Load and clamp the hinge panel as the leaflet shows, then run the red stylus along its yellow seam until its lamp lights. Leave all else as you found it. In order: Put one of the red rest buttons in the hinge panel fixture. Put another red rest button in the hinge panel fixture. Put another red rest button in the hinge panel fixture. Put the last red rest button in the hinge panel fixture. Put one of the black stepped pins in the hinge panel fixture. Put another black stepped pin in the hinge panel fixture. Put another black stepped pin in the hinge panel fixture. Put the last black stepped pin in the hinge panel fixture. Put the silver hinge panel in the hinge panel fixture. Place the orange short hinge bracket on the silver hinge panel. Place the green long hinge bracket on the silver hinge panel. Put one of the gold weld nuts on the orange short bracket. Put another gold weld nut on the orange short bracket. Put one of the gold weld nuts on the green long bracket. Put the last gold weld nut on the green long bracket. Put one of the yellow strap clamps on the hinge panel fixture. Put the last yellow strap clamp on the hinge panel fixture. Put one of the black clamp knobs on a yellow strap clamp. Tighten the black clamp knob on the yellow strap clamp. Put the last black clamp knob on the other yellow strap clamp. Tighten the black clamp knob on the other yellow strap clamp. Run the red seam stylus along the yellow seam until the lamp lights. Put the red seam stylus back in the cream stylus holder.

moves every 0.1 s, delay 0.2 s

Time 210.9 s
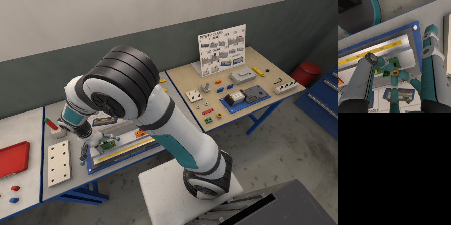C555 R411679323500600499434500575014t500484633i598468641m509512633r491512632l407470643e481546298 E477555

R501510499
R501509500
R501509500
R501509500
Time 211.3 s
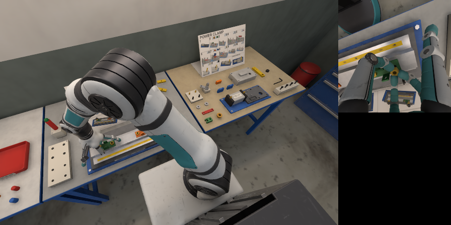C555 R411682323500600500434500575014t500484633i598468641m509512633r491512632l407470643e479547299 E477555

R501505499
R502502499
hold
hold
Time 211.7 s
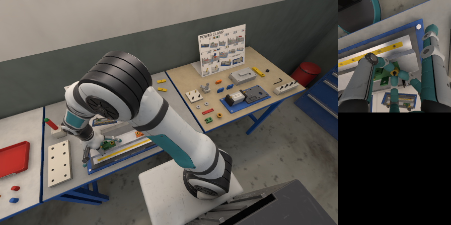C555 R410685323501600501434500575014t500484633i598468641m509512633r491512632l405470642e477548299 E477555

R502502500t500502499i502499499m499499499r501499500l501500500
Rt500499500i501500500m500499500r500499500l499500500
Rm501500500r500501500l500501500
Rm501501500r499501500l500500501
Rt500499500
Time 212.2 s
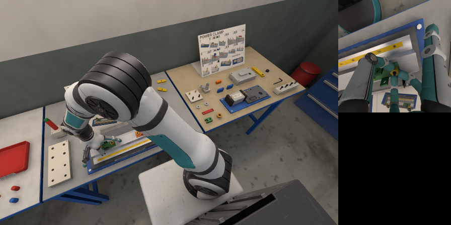C555 R410685323501600501434500575015t500484633i599468641m509512633r490512633l405469642e477549299 E477555

Ri502499499m501502500r499501500l501500500
Rt500496499m503504499r497504499l500500499
hold
Rm502503500l501500500
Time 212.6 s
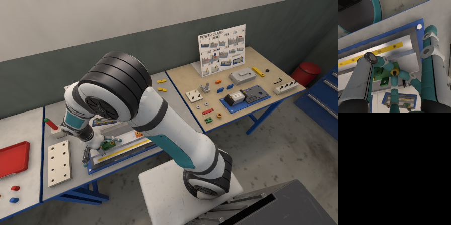C555 R411685323501600501434500575018t500482633i598469642m510514633r490513633l403469641e477549299 E477555

Rt500499500r499501500l502501501
R502495499
R502489499l502501502
R501484500i501500499l500500501
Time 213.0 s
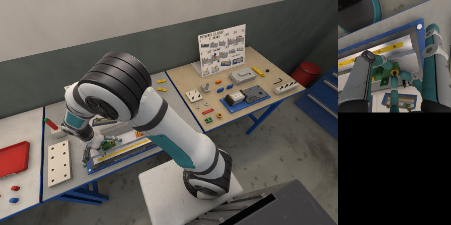C555 R411685323501600501434500575026t500479632i599468640m512517632r487517632l403469640e477549299 E477555

R501483500i507498495l491497495
R501488500i509497493l487496491
Ri509497493r501500500l488496491
R501499499500499500500l491497493
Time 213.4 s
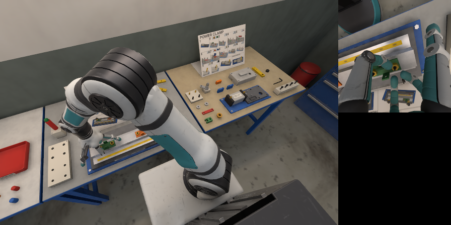C555 R411680323500600500434500575026t500479632i601468639m512517632r487517632l402469641e480546298 E477555

R501499499i504499496l494498495
Ri503499496
Rt500495505i500500499m503504505r497505505l502500502
Rt500480512i494502504m514519514r486520514l509503507
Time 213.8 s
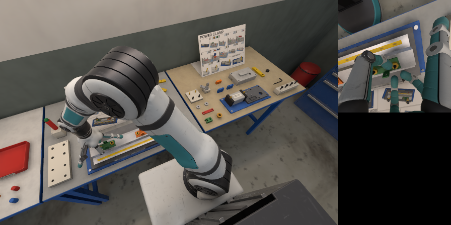C555 R411679323500600500434500575026t500479632i609465633m512517632r488517632l388464630e480546298 E477555

Rt500456516i485504509m525535516r474536516l518506512
Rt500445510i482506510m532545510r467545510l522507513
Rt500456502i487504506m528538501r472538501l517505509
Rt500473497i494502502
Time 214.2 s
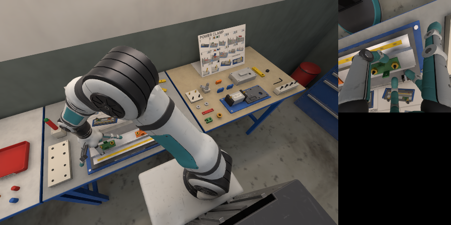C555 R411679323500600500434500575069t500457645i599468641m525534646r475535646l397467638e480546298 E477555

Ri500500498
hold
hold
R503492499
